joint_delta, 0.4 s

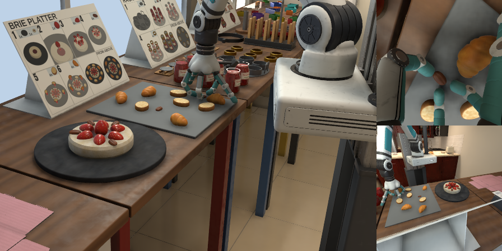R joints 48 37 113 0 30 -96, 383 -353 873, 0 0 -100, 66 75 0, 35, tips 0 -25 132, 113 -37 129, 15 21 133, -15 20 133, -112 -37 129. Torso joints 733. Camera 211 1123 1413, 13 -91 -40, -99 -16 4

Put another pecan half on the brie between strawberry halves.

R500508498500493500496t500504501i500500500m498497501r501497501l500500500
